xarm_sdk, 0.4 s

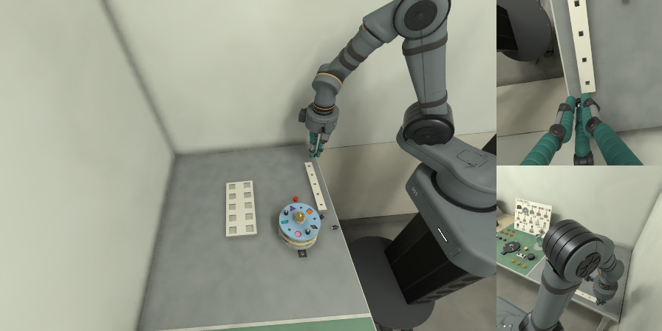R 373 -273 63, 1 -1 -100, 82 57 0, 12. Base. Camera 597 338 711, 3 -67 -74, -100 5 -9
arm.set_servo_cartesian([372.8, -273.4, 63.1, -180.0, 0.8, 124.6])
arm.set_gripper_position(77)
base.move(0.0, 0.0, 0.0)

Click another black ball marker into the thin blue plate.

arm.set_servo_cartesian([411.2, -182.5, 93.3, -179.8, 0.4, 124.7])
arm.set_gripper_position(45)
base.move(-0.1, 0.1, 0.0)
